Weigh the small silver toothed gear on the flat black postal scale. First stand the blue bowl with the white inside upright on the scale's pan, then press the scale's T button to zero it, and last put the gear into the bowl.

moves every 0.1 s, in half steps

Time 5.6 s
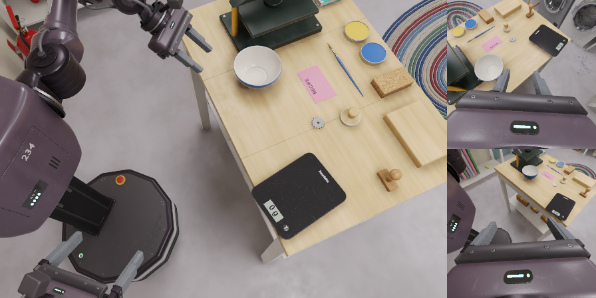C568 R446648265528562573595491471110e369644182 L485666374566573481466506406049e394651435

L529524515517474508500e556440499
L527528515515474506500e549440493
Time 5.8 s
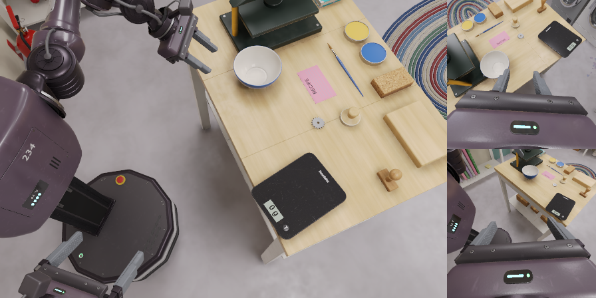C568 R446648265528562573595491471110e369644182 L489669376565575492475511404049e400645435

L528536513512474503500e546448490
L530542513510474502500e548454487
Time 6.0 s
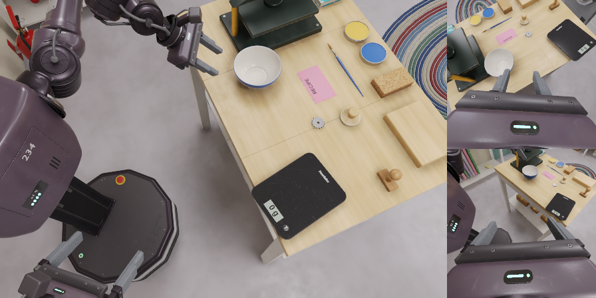C568 R446648265528562573595491471110e369644182 L492674377565576502485515402049e405639434

L536550515506472499500e549454483
L542562514505472495500e552460482
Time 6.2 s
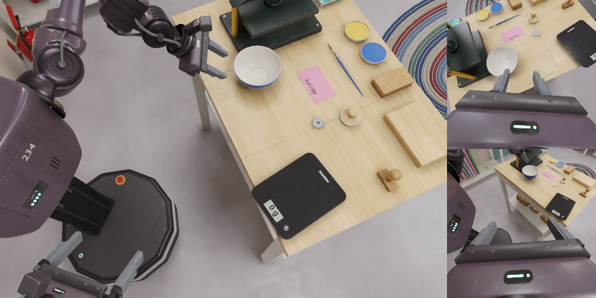C568 R446648265528562573595491471110e369644182 L497680379565576511496517402049e410634432

L544572515504474493500e560474480
L544578515502476492500e566492481
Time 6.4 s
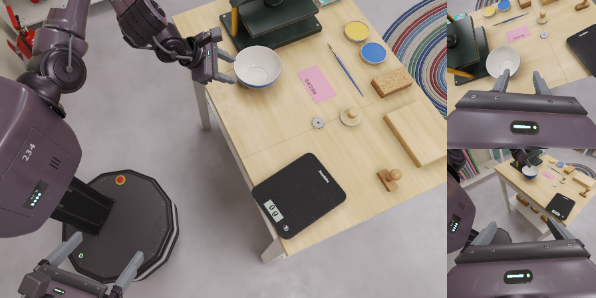C568 R446648265528562573595491471110e369644182 L502688380565574518507519402049e417630430

L543578517499480494500e563512484
L541578516499486496500e549500483
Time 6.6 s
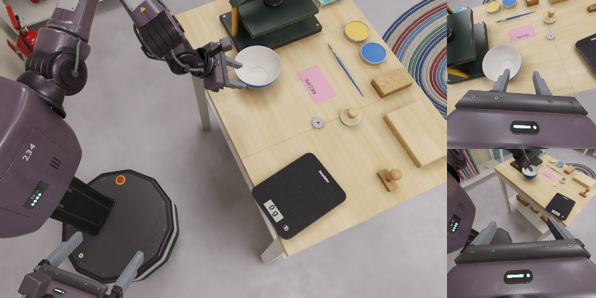C568 R446648265528562573595491471110e369644182 L507697382565573523514518403049e424631428

L537570515500492498500e540486481
L526550512e528498488
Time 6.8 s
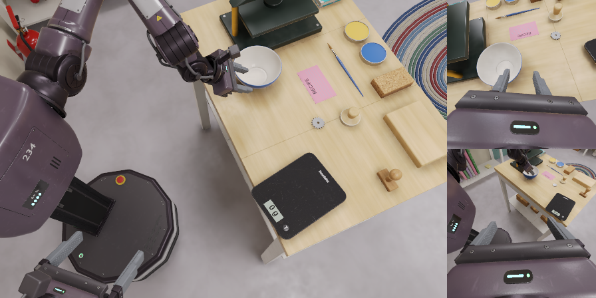C568 R446648265528562573595491471110e369644182 L512704384565572525517518403049e428630426

L515530508500500498500e515512497
L503514503e506508499
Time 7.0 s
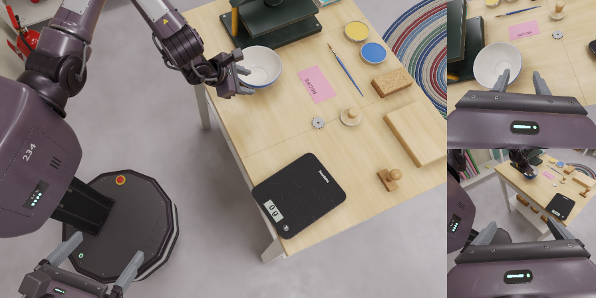C568 R446648265528562573595491471110e369644182 L513707384565572525517518403049e430631426

hold
hold
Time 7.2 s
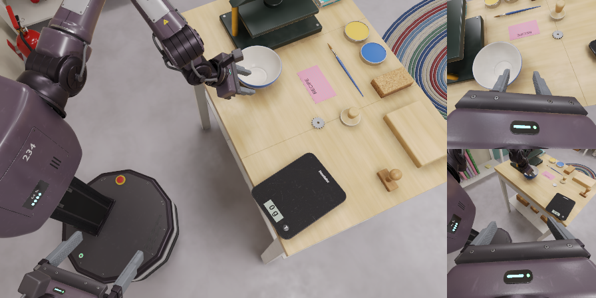C568 R446648265528562573595491471110e369644182 L513707384565572525517518403049e430631426

hold
L498498501
hold
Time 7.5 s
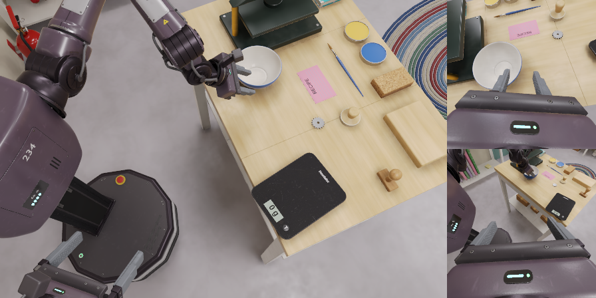C568 R446648265528562573595491471110e369644182 L513707384565572525517518403049e430631426

L503504503
L511514507
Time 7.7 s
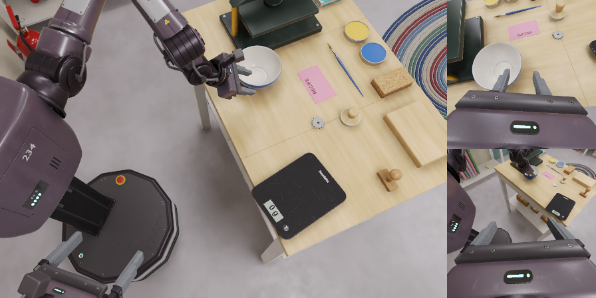C568 R446648265528562573595491471110e369644182 L514708385565572525517518403049e430631426

L522526510
L532534514
